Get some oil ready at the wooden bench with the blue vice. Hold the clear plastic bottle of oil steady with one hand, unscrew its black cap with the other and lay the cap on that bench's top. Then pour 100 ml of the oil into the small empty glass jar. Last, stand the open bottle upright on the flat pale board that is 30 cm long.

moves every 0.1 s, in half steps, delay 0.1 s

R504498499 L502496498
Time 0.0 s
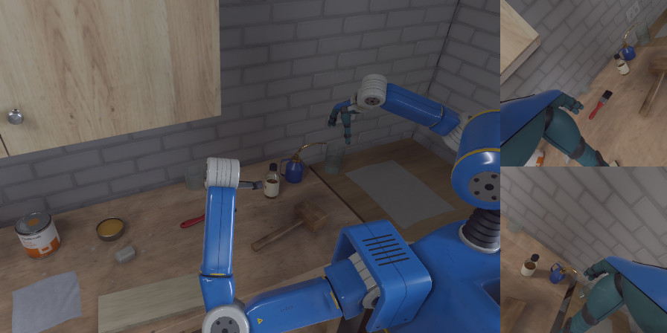C536 R575654516500600500471500596096t515488623i521606624m504606625e661636487 L480670437500600500529500404096t515512623i521394624m504394625e490680356

B502505503
B506516511
R496498497 L498500498 B512531520
B517543528
B519550532
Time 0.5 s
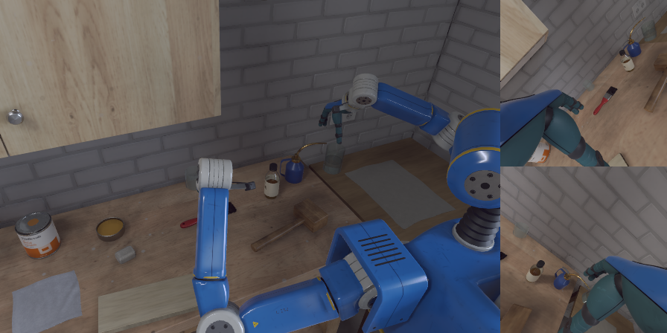C536 R563654515499600500467500594096t515488623i521606624m504606625e650636488 L472668432499600500533500406096t515512623i521394624m504394625e484680353

B518550533
B516545530
B513532523
B507518513
hold
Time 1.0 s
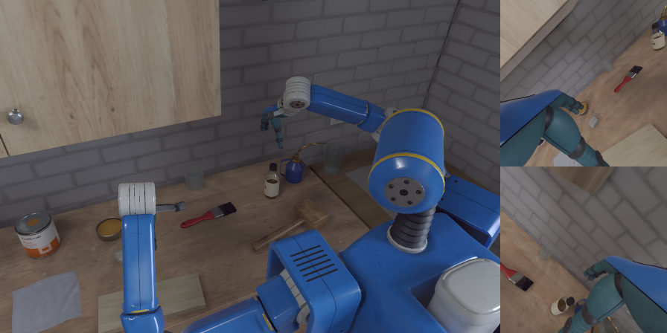C536 R516655506502600500457500590096t515488623i521606624m504606625e611635491 L434672414502600501543500410096t515512623i521394624m504394625e461680338

hold
hold
hold
hold
hold
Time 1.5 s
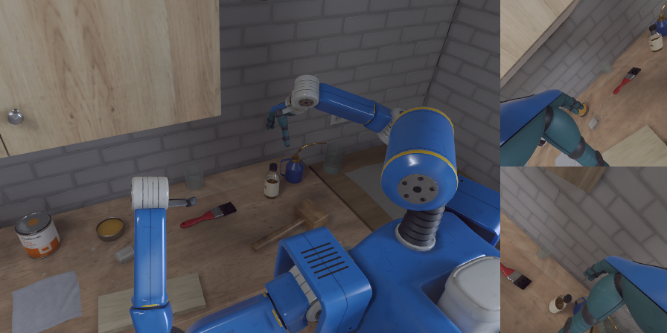C536 R522654508499600499457500590096t515488623i521606624m504606625e611636492 L440669416499600500543500410096t515512623i521394624m504394625e460680337

hold
hold
hold
hold
hold
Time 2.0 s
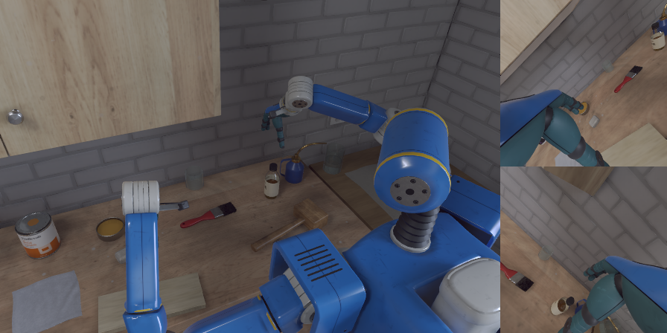C536 R519655507500600500457500590096t515488623i521606624m504606625e609636491 L437670415500600500543500410096t515512623i521394624m504394625e459680337

R507500497500508502500t500511501i500489501m500488500 L512502514503500494500e499488494 B500500500
R505502493500518502500 L517510529504500489500e497482491
R508504489499528504500t500513501i500487500m500488500 L530520548507500483500e495488503
R512504490499536504500t500512500i500489500m500488500e491486494 L540524562510498477500
R516506493497540506500t500512500i500488500m500488500e495474493 L546526573512498476500
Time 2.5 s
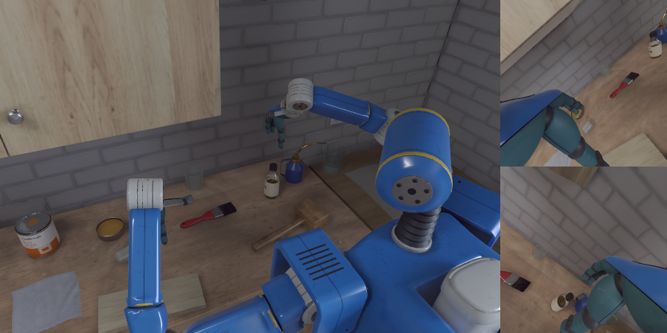C536 R520655506499600500467500594079t515500624i521593625m504594625e608636491 L441672421507600502543499410096t515512623i521394624m504394625e459678336

R517506493497540506500t500511500i500490500m500489500e495468491 L548526575511500473500
R517506493499540506500t500513499i500491499m500496499e494468489 L547528577511500473500
R518504491499540504500t500502500i500497500m500496500e492468486 L548528575513498474500
R516504491497540504500t501511498i500491499m500494499e490470486 L548528573513498474500
R516506491497540504500t500498500i500501500m500498500e488472486 L548528573513500474500
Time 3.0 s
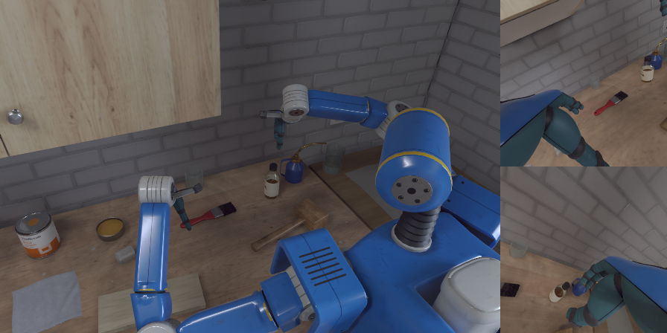C536 R524658504494600499504501600048t515516624i521578625m504580625e608629489 L454681442531594512544497410096t515512623i521394624m504394625e457682345

R516506491497538506500e488470486 L546528573510500475500
R516506491499540506500e488472486 L548530575511500473500
R518506491499540506500e488474486 L548528575513498474500
R516508489497540504500e487476483 L548530575513498474500
R516506489497540504500e485476483 L548530575512498476500
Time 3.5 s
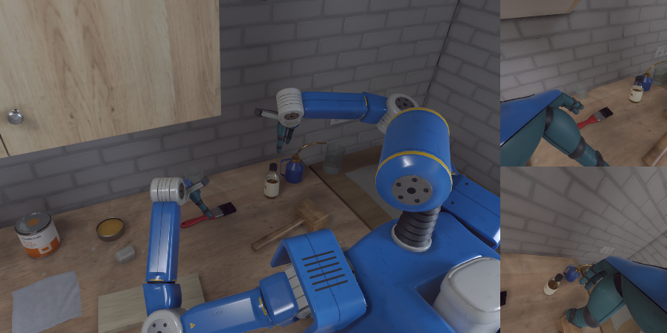C536 R527660502489599501537504593049t515515624i521579625m504579625e606621486 L466688461551583520543495410096t515512623i521394624m504394625e459691358

R516504491499538504500e485476483 L548528573510500475500
R516506491499538506500e487476483 L548530573511500473500
R516506491497540506500e487476481 L548530575511498473500
R516506491497540506500e485478481 L548530575512498476500
R516506491497540504500e485480483 L550530576512498476500
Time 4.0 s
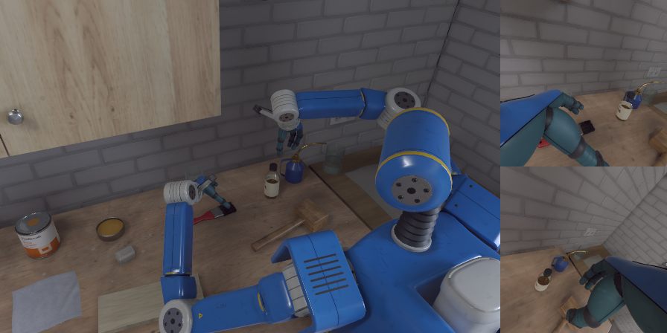C536 R529662500486599503563507577049t515515624i521579625m504579625e603615482 L477695478567569526543493410096t515512623i521394624m504394625e464702371

R516506491499538504500e487480483 L548530573511498473500
R516506491499538506500e487480483 L548530573511498473500
R516508489497540506500e489482482 L548532573511498473500
R514506488497540506500e487484481 L550530576512498476500
R514506488497540504500e487484481 L550530576510498475500
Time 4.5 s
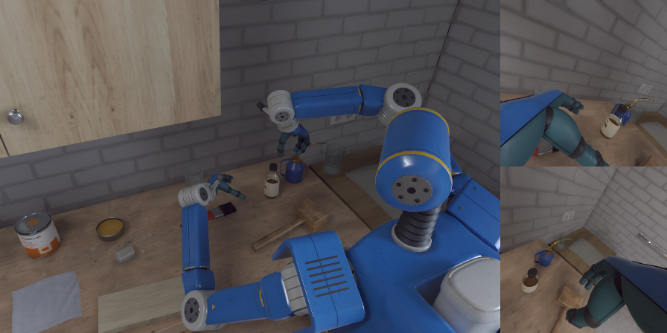C536 R532665498483598507587512548049t515515624i521579625m504579625e601610477 L490703499581548533542492409096t515512623i521394624m504394625e475711384

R516506491499538504500e489484484 L550530576510500475500
R516506491499540506500e491482484 L550532576511500473500
R516506491497540506500e491482482 L550532574511498473500
R514506488497538506500e486470467 L550530574510498475500
R514506488497536504500e477454445 L546528571510498475500
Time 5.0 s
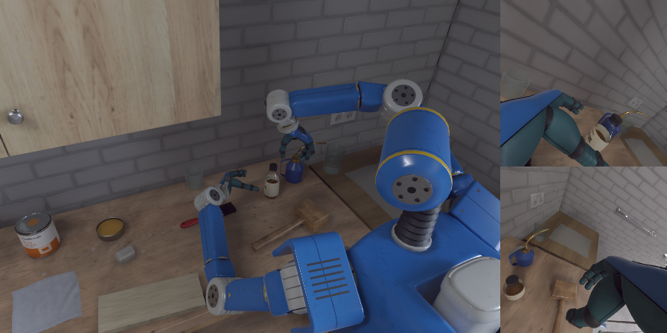C536 R535667496482598511597516515049t515515624i521579625m504579625e599605473 L502711518590525537540491409096t515512623i521394624m504394625e488717398

R514504490499532504500e474452439 L540524560510498479500
R511500494499526504500e476466449 L529516542507498485500
R507498495500516502500e485486471 L519508522
hold
hold
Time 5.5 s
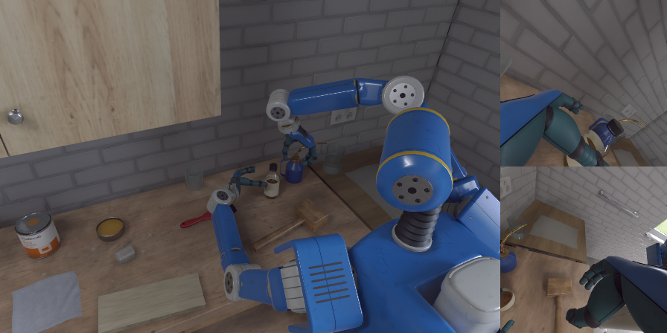C536 R537668495482597514598519494049t515515624i521579625m504579625e595595461 L509716530592511538539490408096t515512623i521394624m504394625e498716410

hold
hold
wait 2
R507496497 L503494496
hold
R505496497
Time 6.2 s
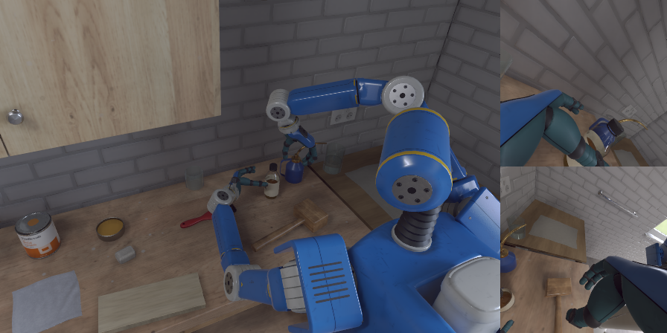C536 R538668495483597514598518494049t515515624i521579625m504579625e595595461 L510716530592511538539490409096t515512623i521394624m504394625e498717409

L502496498
hold
hold
L523510506e503498505
L544524516e509498508
L567538524e514496515
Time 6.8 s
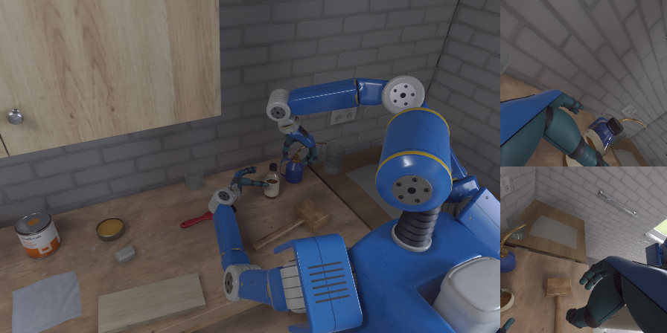C536 R537668494483597514598518494049t515515624i521579625m504579625e595595461 L512717530592511538539490409096t515512623i521394624m504394625e498717409

L574540529e527496521
L574532529e534498524
L565518526e536498525
L553508520e529496521
L542506516e524494516
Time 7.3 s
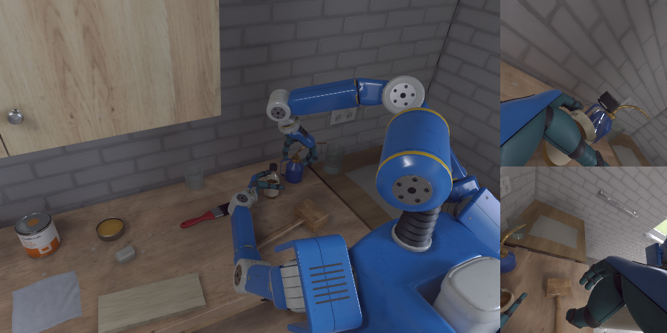C536 R538668494483597514598518494049t515515624i521579625m504579625e595595461 L528725537592511538539490409096t515512623i521394624m504394625e505717414

L525502508e514496511
Le505496505
L502496498
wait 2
L502496498
L504496501
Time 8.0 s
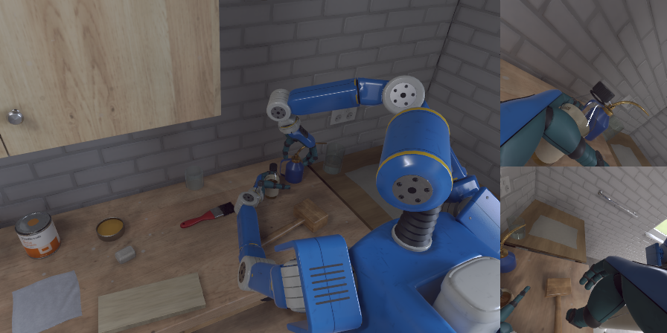C536 R538668494483597514598519494049t515515624i521579625m504579625e595595461 L532726539592511538539490409096t515512623i521394624m504394625e508716416

hold
hold
hold
Lt503486501i500503500m500515500
Lt504476502i501514503m500526500
Lt505461501i501526504m499520502
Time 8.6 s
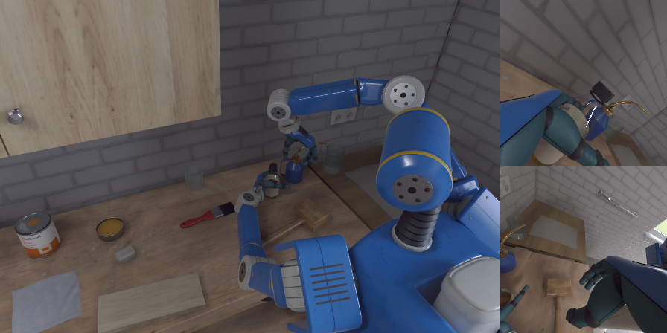C536 R538668494483597514598518494049t515515624i521579625m504579625e595595461 L533726539592511538539490409096t516509624i521396625m504398625e508716416

Lt504458496i502526502m500524495
Lt504462493i501526499m501524493
Lt504462487i500526496m501523492
Lt504462484i499525495m501521489
Li498524493m500519487
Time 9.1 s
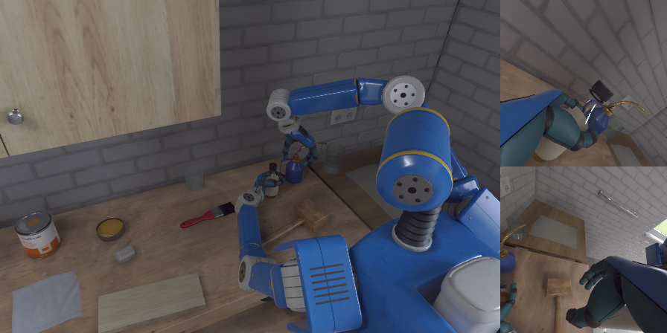C536 R538668494483597514598518494049t515515624i521579625m504579625e595595461 L533726539592511538539490409017t521466623i524427627m505441619e508716416

Li498522494m500517486
Lt503473489i499510498m500516485
Li499507499m500515486
hold
hold
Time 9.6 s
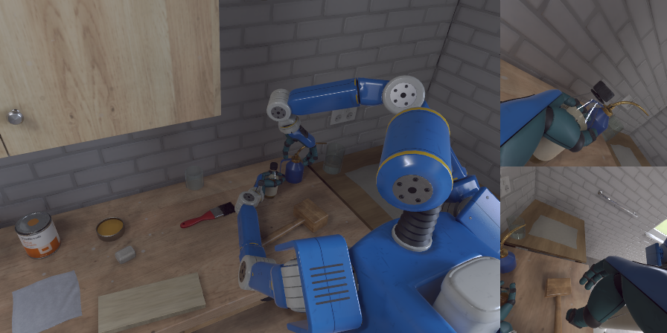C536 R538668494483597514598519494049t515515624i521579625m504579625e595595461 L533726539592511538539490409008t522465623i525433624m505450611e508716416

hold
L500476498505500493500
L501450494511498486500
R500500498 L506426475519494485500e497522469
R500504498 L511420449520488489500e474534439
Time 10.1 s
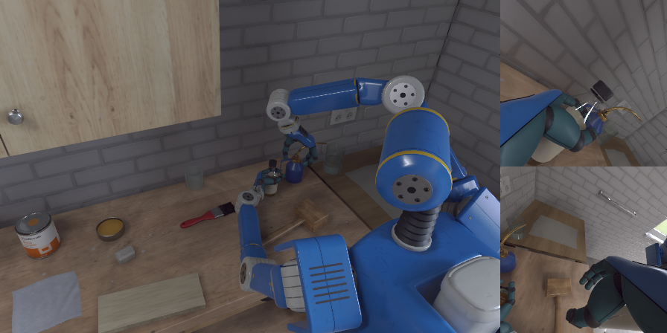C536 R538668495483597514598518494049t515515624i521579625m504579625e595595461 L533720539592503539540492409006t522464622i525432625m505454608e509717416

R498510498 L516430420518480499500e457542409
R496512497 L524444401517476507500e461544396
R496512497 L529452395516476511500e502550397
R496512499e488506498 L528452399516478511500e551556407
R500512502 L524456409514478511500e573552419
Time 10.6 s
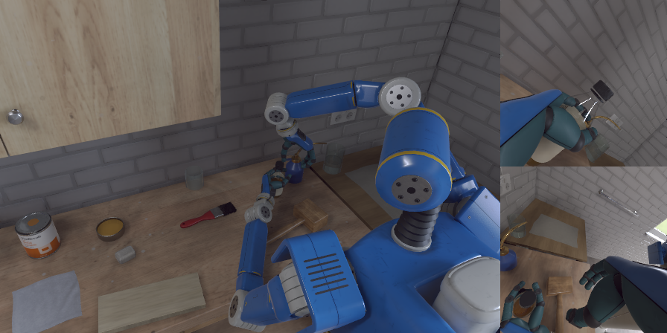C536 R536671495483597514598518494049t515515624i521579625m504579625e593597461 L536706519583499555555507417006t522464622i525432625m505454608e503727394

R502510500 L522464423512480510500e567538433
R502506500 L516474446509486508500
L508486475
L501494492
hold
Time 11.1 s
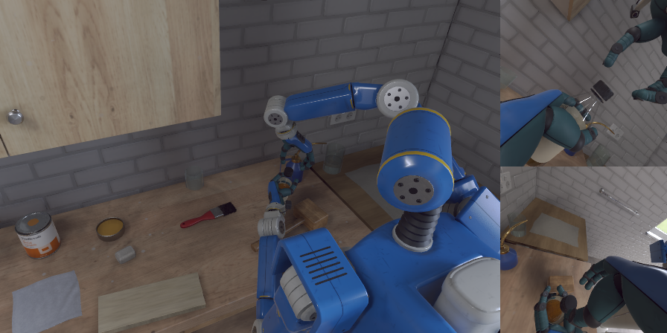C536 R536673495482597514598519494049t515515624i521579625m504579625e592598461 L539700505576499565564517425006t523464622i525432625m505454608e517736379

hold
R499506496500500498500t500504500i500496500m500496500
R495514495501500496500t501511499i500493500m500497500
R490526498501500494500t500503500i500497500
R489530502t501513498i500492499m500495499e472522499
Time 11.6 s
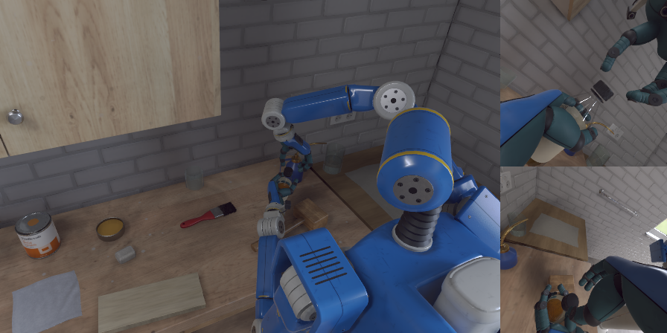C536 R535676495484598514598517494039t516521624i521574625m504576625e590599461 L539700505576499565564517425006t523464622i525432625m505454608e517736379

R493530503500500498500t499497500i500502500m500499500e476518498
R498522502t499496501
R502512498t499493501i500504501m500502501
hold
R504498499t500499500
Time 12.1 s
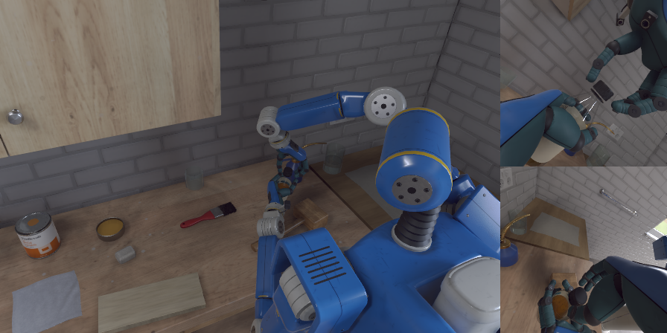C536 R533682496486598514599515494041t515519624i521575625m504575625e586602461 L539700505576499565564516425006t523464622i525432625m505454608e517736379

hold
hold
Rt500505500i500495500m500495500
hold
Rt500505500i500494500m500495500
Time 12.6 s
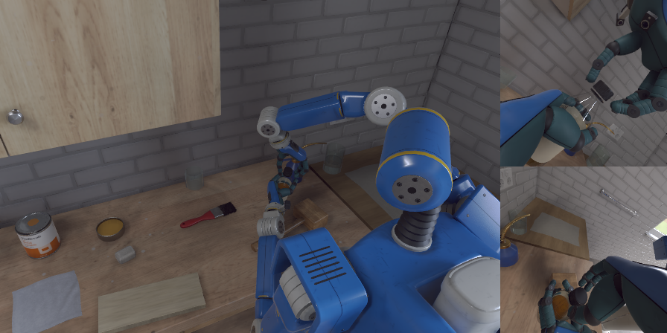C536 R533682496486598515599515494037t515521624i521573626m504573625e586602461 L539700505576499565564516425006t523464622i525432625m505454608e517736379

Rt500504500i500494500m500495500
Rt500504500i500494500m500495500
Rt500504500i500494500m500495500
Rt500499500m500495500
Ri500499500m500495500
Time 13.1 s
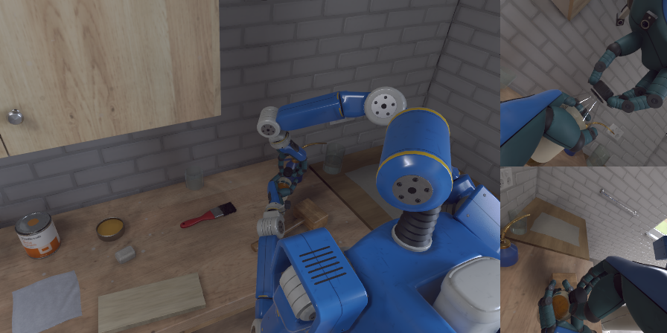C536 R533682496486598515599515494025t515525625i521565626m504565625e586602461 L539700505576499565564516425006t523464622i525432625m505454608e517736379

Ri500500499m500495500
Rt500502500i500497499m500499500
Rt502520495i499486496m500495497
Rt504537486i499475491m500489495
Rt505542481i499472487m501486493
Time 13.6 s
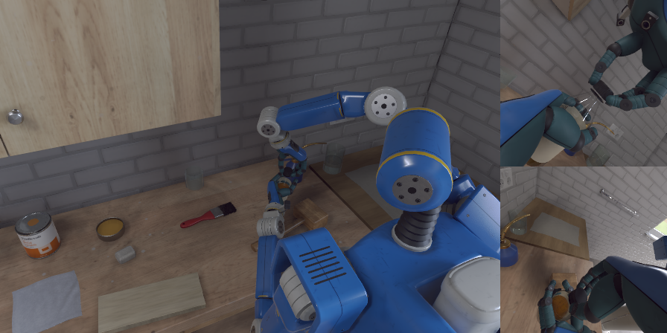C536 R533682496486598515599515494022t515525624i521563625m504562625e586602461 L539700505576499565564516425006t523464622i525432625m505454608e516736379

Rt504534486i498477490m501489495
Rt504533487
Rt505536485i499475489m500488494
Rt506540482i500472488m500487494
Rt505539482i496474488
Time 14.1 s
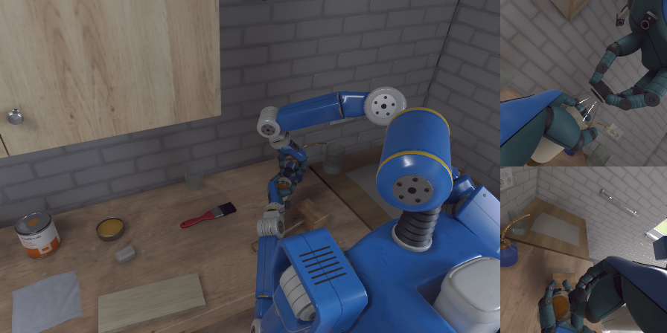C536 R533682496486598515599515494020t515527624i524562625m504561625e586602461 L539700505576499565564516425006t523464622i525432625m505454608e516736379

Rt504539482
R502498498500498500500t506545476i497469484m502485492
R502498498503486496500t506542479i496470485m502485493
R503496496505468495500t505536484i497475488m501488494
R503496496507448493500t505532487i497477490m501488495
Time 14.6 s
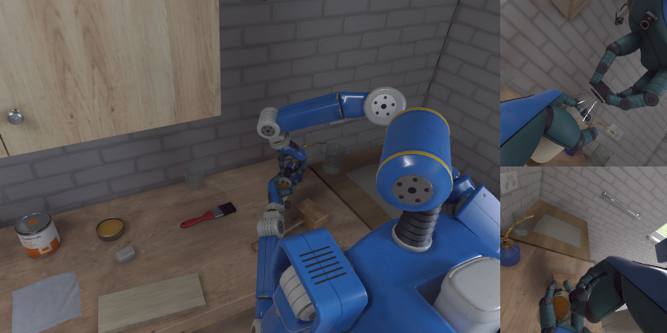C536 R533682496487598515599514500019t515527624i523562625m504561625e586602461 L539700505576499565564517425006t523464622i525432625m505454608e517736379

R503496496510432492500t504537484i498474488m501487494e512472480
R505496497512416488500t502541480i500470486m501487494
R504496499515404486500t498537483i501472488m501490495 L504496499
R502496498515390484500t495540480i499469485m501491495e540456483
R502496500517384483500t491542478i498465482m501491495
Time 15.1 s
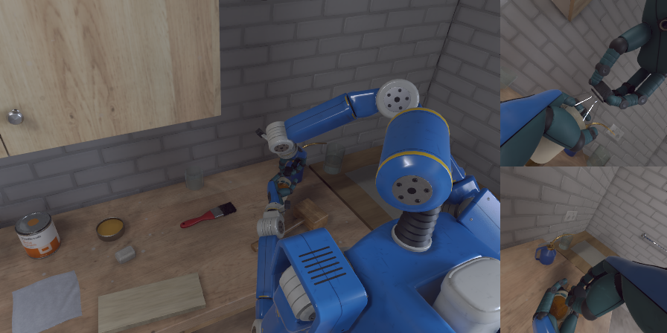C536 R533682496486598515578502562015t529530623i522564626m504556623e590595457 L539700505576499565565516425005t523464622i525432625m505455607e517736379

R502494500517380483500t487540479
R500494498517380483500t484538480i498463481m501495497
R498494498517376483500t480536480i500462480m501498498e593488539
R498494498515376484500t476533481m501501500
R499494496515376484500t484529484i500465483m500501499e614518565
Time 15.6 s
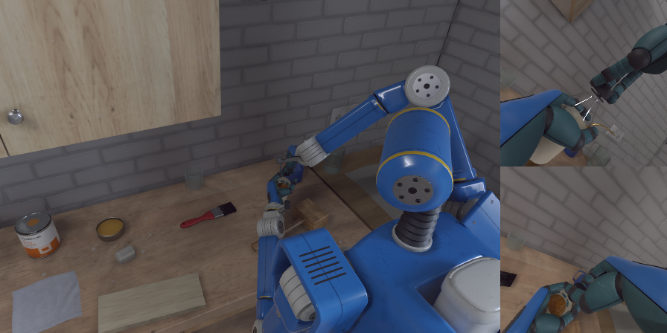C536 R534682496488598515488483598000t539543618i519566626m504546619e605587457 L538700505575498566565516426004t524464622i525432625m505456606e518736379

R499492496515378486500t483525486m500502500
R499492494513376486500
R499494492513376484500t482516491m500505502e552502507 L506502503498504502500
R498494489513382484500t482512494
R498494489513388486500t485509497i499461482m500503504e452472461
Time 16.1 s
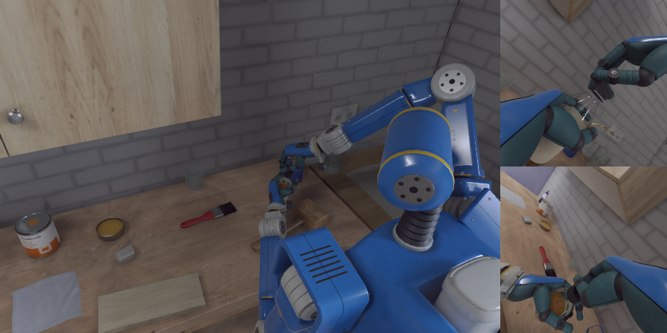C536 R534682497487598516409482538000t530563608i520559624m505543616e627590468 L540700505575499566565518426004t521464622i525434624m505456606e519736378

R498494486513388486500t492506499i499468484m500496500e452494485 Lm501505496
R500498486513384482500t492508497i499469484m500494499e471526527
R507502493514382480500t492510495i499468483m500495499e486554558 Li499506499
R511504498514382478500t492511494e489574575 Lt503483494
R512502502511410484500t492512493i499468482m500497499e489566561 Lm501506495
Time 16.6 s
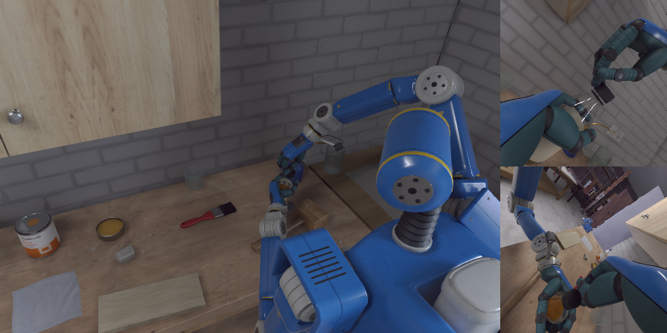C536 R532681495485598515418496443000t530562611i519554625m505540618e619592468 L540700505575500566565519427004t519465622i525434624m505456606e519736378

R510502502506456491500i499468482e492538531 Lt505482494m500504496
Ri498468482
Rt492508495i498472484m500501501
Rt491502500i498476487m500503503
Rt490496504i498481490m500505504
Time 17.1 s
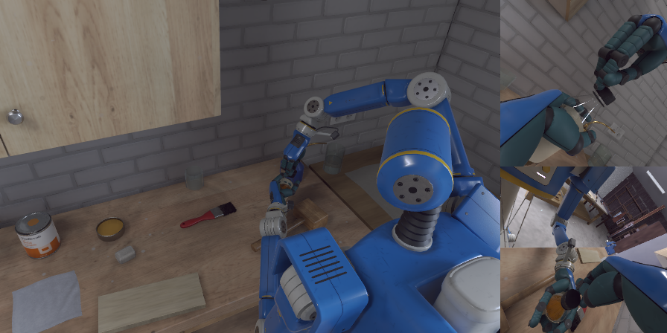C536 R533681495486598515439503421000t531561612i520553625m505538617e618600475 L541701506575501566565518426006t518466622i525435624m505456606e519736379

Rt488491507i497487493m500506504
R500498498500500500500t486486509i496494496m499506504 L500498498500500500500
Rt487480510i498500499m499507504
Rt490480508i502502500
Rt491481507i501502500 L499494496
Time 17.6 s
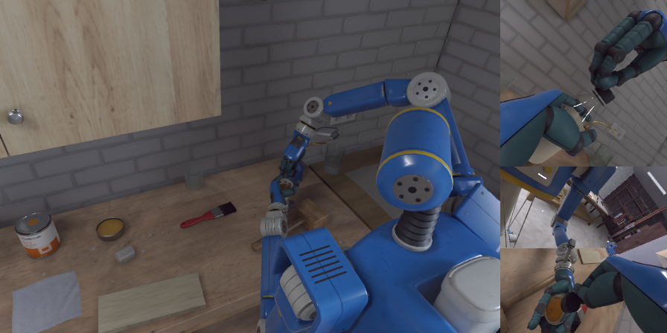C536 R533682495486598515440503420000t528554618i518550623m504548624e618599475 L541701506575502566565518426006t520466622i525434624m505456606e520736379

hold
R498494502t492481506i500503501m500503500
R494486499t491475507i500511503m500512502
R493476495t489466506i501523503m500519501e504502503
R497470495t489467504i502525501m500522500e510502504
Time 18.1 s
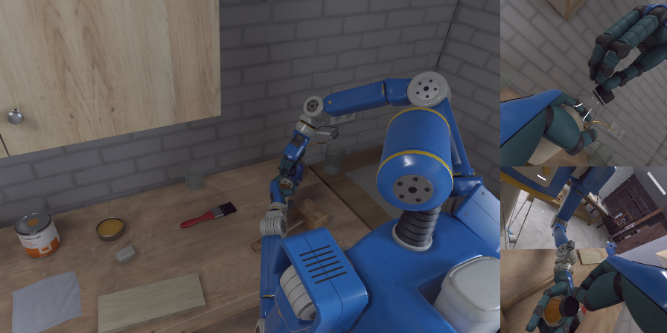C536 R533681494486598515440503420000t527547620i518553624m504553625e618599475 L541701506575501566565518426005t520466622i525434624m505456605e520736379

R504470501500508502500t491472502m500517500e516498501
R507480505497518504500t493479501m500510500 Li499505499
R508488503495528505500t498495500i501502500 Lt501482494
R508494501495532505500t500502500 Lm500504497
R506496501495532505500
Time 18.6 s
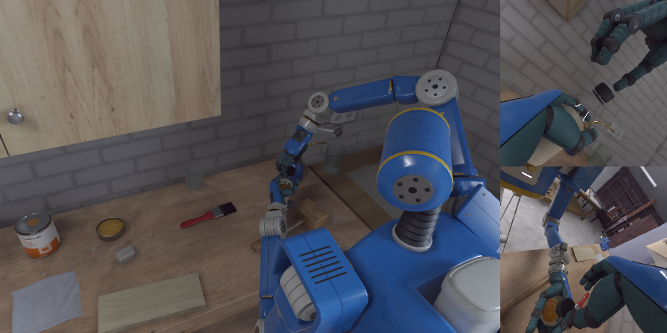C536 R533676494486598515430500429050t515512625i520578625m504577626e622597474 L540701506575501566565518426005t522465622i525433624m505457605e519736379

R502496498495530505500t500503500i501499501
R500496498497530506500
R500496498497530504500
R500496498495528503500
R500498498495526503500
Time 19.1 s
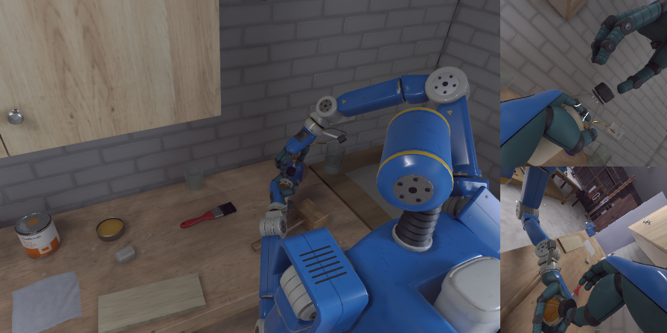C536 R534676495486598515414495449047t515516625i521577626m504578626e627594471 L540701506575501566565518426005t522465622i525433624m505457605e519736379

R501498496497522504500
R501496496499514504500
R500496498500506502500
R500496498500502500500
hold
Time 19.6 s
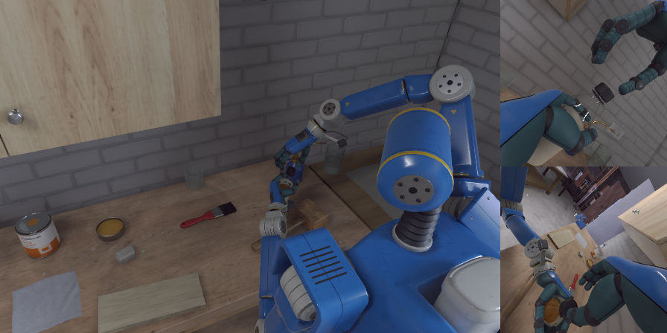C536 R534676495485598515408492461047t515516625i521577626m504578626e628592470 L540701506575501566565518426005t522465622i525433624m505457605e519736379

hold
hold
hold
hold
R501496496
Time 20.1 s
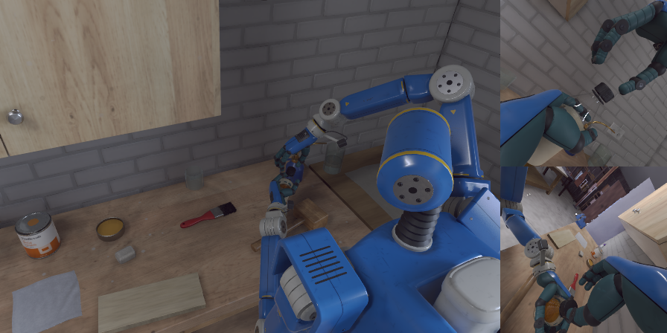C536 R534676495486598515408493461047t515516625i521577626m504578626e628592469 L540701506575501566565518426005t522465622i525433624m505457605e519736379

hold
hold
hold
R515504509495498507500t500504499i500497499m500498499
R525510517492498513500t501514498i499490499m500495499
